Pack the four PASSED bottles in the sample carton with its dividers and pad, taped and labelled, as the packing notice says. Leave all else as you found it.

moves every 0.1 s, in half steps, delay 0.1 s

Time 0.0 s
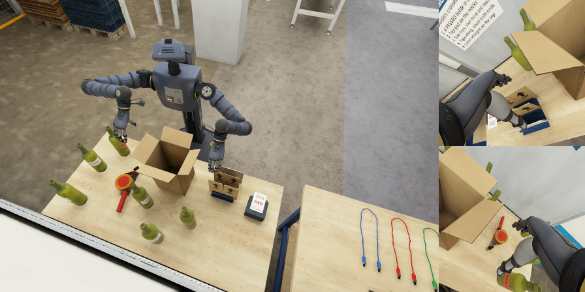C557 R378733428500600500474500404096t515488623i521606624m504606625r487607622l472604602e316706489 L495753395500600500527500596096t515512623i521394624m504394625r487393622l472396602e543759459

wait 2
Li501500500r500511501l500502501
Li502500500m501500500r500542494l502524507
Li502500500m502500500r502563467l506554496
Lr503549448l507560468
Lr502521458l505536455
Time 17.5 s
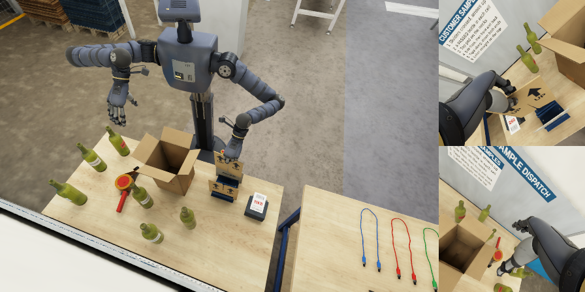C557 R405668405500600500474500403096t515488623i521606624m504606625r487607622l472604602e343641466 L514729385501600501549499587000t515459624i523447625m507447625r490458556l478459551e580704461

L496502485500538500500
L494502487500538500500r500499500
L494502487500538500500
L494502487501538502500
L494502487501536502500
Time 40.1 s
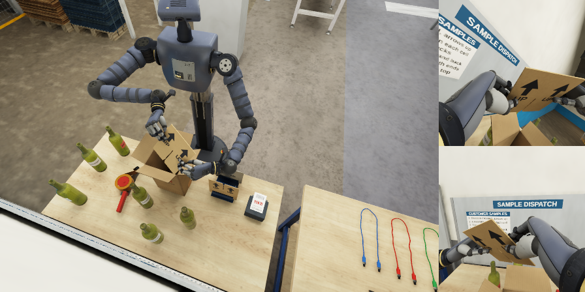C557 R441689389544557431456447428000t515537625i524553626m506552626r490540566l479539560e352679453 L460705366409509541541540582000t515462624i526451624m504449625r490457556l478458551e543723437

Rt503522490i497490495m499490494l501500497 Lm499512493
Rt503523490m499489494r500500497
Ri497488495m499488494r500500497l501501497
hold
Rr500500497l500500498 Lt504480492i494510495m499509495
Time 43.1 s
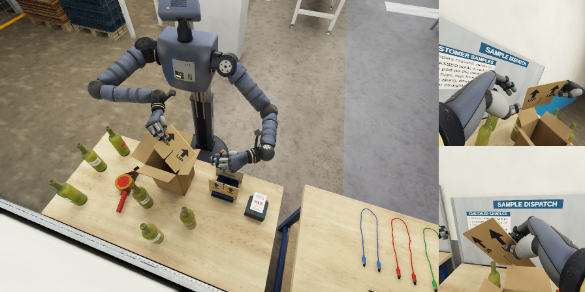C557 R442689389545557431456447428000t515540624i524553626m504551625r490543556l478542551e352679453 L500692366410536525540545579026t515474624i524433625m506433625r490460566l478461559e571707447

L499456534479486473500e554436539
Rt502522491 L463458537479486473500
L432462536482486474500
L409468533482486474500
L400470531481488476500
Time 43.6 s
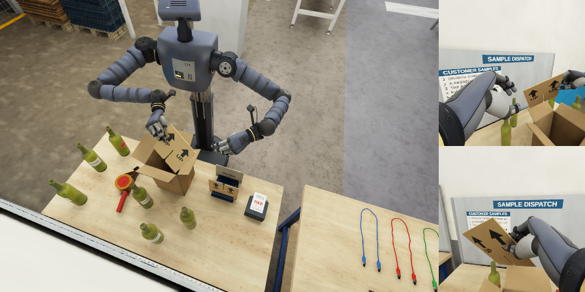C557 R442689389544557431456447428000t515540624i524553626m504551625r490543556l478542551e352678453 L497681375421561504542550576026t515474624i524433625m506433625r490460566l478461559e584689455

L402472531482488481500
L410474528484490482500
L428480521488492484500
L449484512491492489500
L474492505
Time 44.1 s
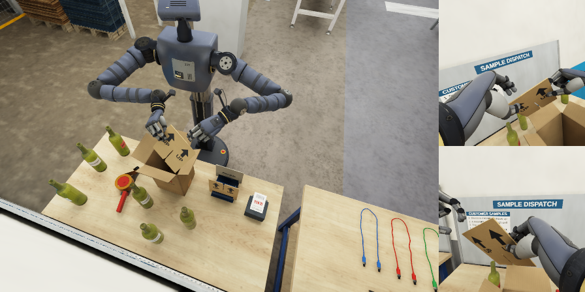C557 R441689389544557431456447428000t515539624i524553626m504551625r490543556l478542551e352678453 L474675382435574487545553572026t515474624i524433625m506433625r490460566l478461559e580683444

Ri497487495
L501500502
hold
L500502500
L489512496503500498500
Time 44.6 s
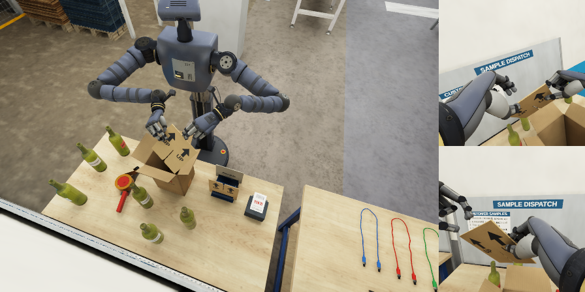C557 R442689389544557431456447428000t514539624i525551625m504551625r490543556l478542551e352678453 L470674383436575484545553572026t515474624i524433625m506433625r490460566l478461559e577685441

L479520493506498495500
L482514494
R500500500
hold
hold
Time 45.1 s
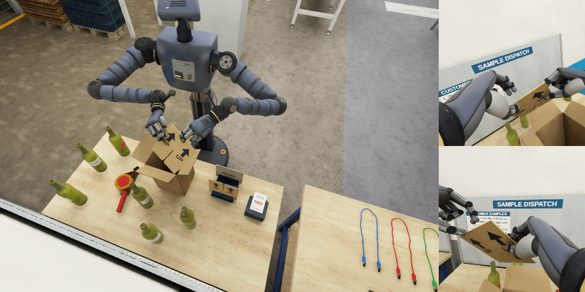C557 R441689389544557431456447428000t514539624i525551625m504551625r490543556l478542551e352678453 L467677381438577485545550574026t515474624i524433625m506433625r490460566l478461559e574687438

hold
hold
Rt502523490i495488494 L489512496504500499500t500496500i500504500m500505500
L478524492509500495500
L474526490509498495500t500496500i500504500m500505500
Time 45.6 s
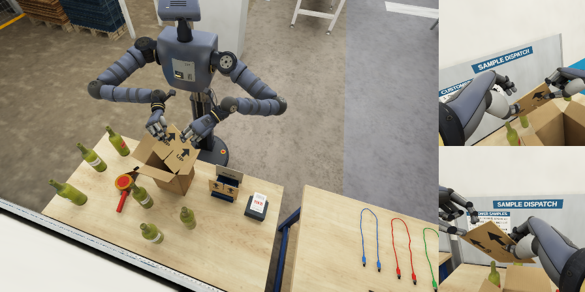C557 R442689389544557431456447428000t514539624i525551625m504551625r490543556l478542551e352678453 L467678381438578486545549575025t515473624i524434625m506434625r490460566l478461559e573688437

L475522491506498495500t500496500i500504500m500505500
L486514496i500504500m500505500
L497504500502500499500t500497500i500505500m500505500
Lt500496500i500505500m500505500
Li500505500m500505500
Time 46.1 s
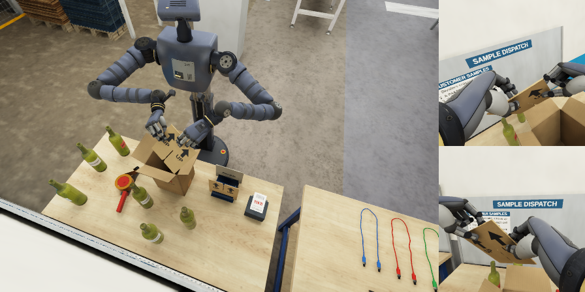C557 R441689389544557431456447428000t514539624i523551625m504551625r490543556l478542551e352678453 L462683380441580490546543577011t516468624i524441625m506443625r490460566l478461559e568691433

Lt499496500i500505500m500505500
Lt499496500i500505500
Lt500499500m501500500
Lt501492497i499503498m500504497r500500499l500500499
Lt502484494i498506497m499508496r500500497l501500498
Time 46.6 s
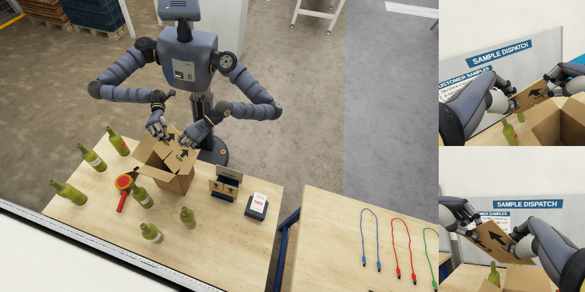C557 R441689389544557431456447428000t514539624i523552625m504551625r490543556l478542551e352678453 L462683380441580490546543577002t515464625i524448626m506448626r490460566l478461559e568691433

Lt502478491i498508496m499510494l501499497
Lt502480492r500500497
Lt502480492i498509496m499511494r500500497l501500498
Rt502517493i498490495m501491495 Lr500500497l500500498
Rt500506498i499497499m501497499 Lm499510495r500500497l500500498
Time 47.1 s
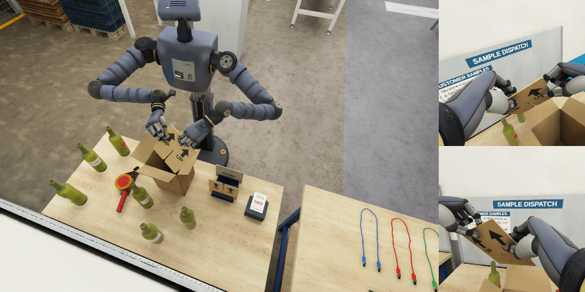C557 R442689389544557431456447428000t514539624i523552625m504551625r490543556l478542551e352678453 L462683380441580490546543577000t515462624i524449625m506449625r490460562l479460556e568691433

Rt500499500i500501500m500501500 Lr500500497l500500498
Rt500498500i500502500m499502500
Rt500497500i500503500m499503500 Lr500499498l500499498
Rt500496500i500504500m499504500
Rt500489500i500512500m500513500r500500503l501498502
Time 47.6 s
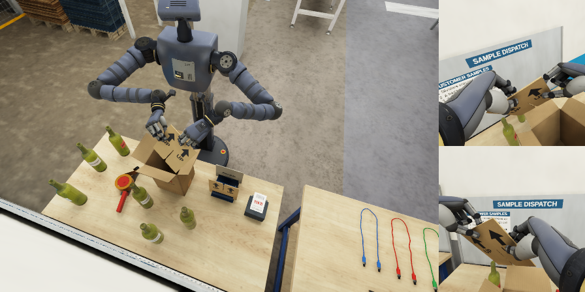C557 R442689389544557431456447428003t514536624i523555625m503553625r490543556l478542551e352678453 L462683380441580490546543577000t515462624i524449625m507449625r490460558l479460553e568691433

Rt501491500i500512500m502512500r500499504l500499503 Lr499499499l500499499
Ri500508500m502509500r500498507l500498506
Rm502504500r500500504
Rr500500503l500500503 Lr500499499
Rm501500500r500500502l501500502
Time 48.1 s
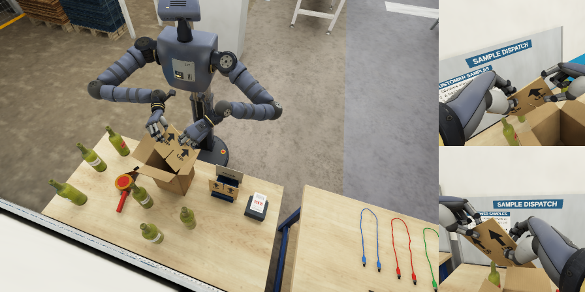C557 R442689389544557431456447428026t515526624i523567625m505567625r490541562l478539557e352678453 L462683380441580490546543577000t515462624i524449625m507449625r490459557l478459551e568691433

Rm501500500r500500502
R498498501r500500502
R498496504l500500501
R493490513r500499501
R485482522
R481476530 L498500501
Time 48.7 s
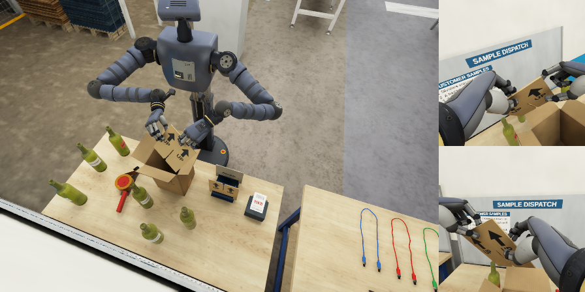C557 R441688390545557431456447428027t515526624i523567625m506567625r490541565l478539559e351678454 L462683380441580490546543577000t515462624i524449625m507449625r490458556l478459551e568691433

R480474533l501500500
R481474530
R484478525e484480512
R491488515
hold
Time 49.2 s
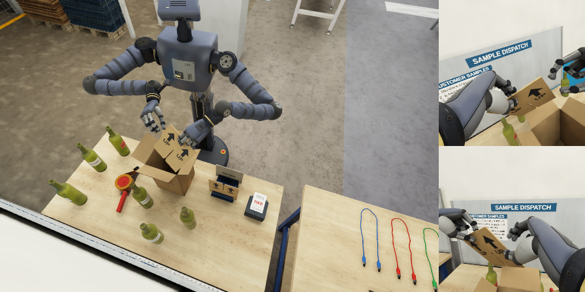C557 R436682398544557431456447428027t515526624i523567625m506567625r490540566l479539559e346674458 L462683380441580490546543577000t515462624i524449625m507449625r490458556l478459551e568691433

hold
L513496497498506497500
L528492493497514492500
L545486490494522489500
L556484487493528488500i498508497m499511494r500499500
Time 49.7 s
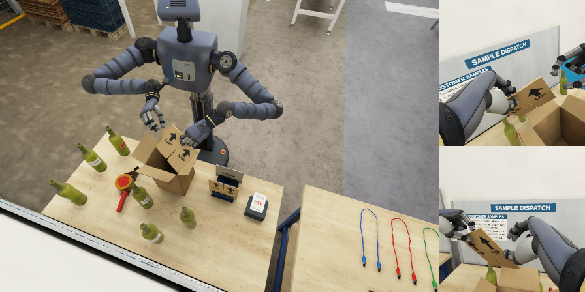C557 R435681398545557431456447428027t515526624i523567625m506567625r490540566l479539559e345674458 L465682379443582492551543574000t515462624i524449625m507449625r490458556l478459551e570689434

L560484486493530485500
L560488486493532485500
L554498488493534485500
L550508489490534485500
L545520490490532485500
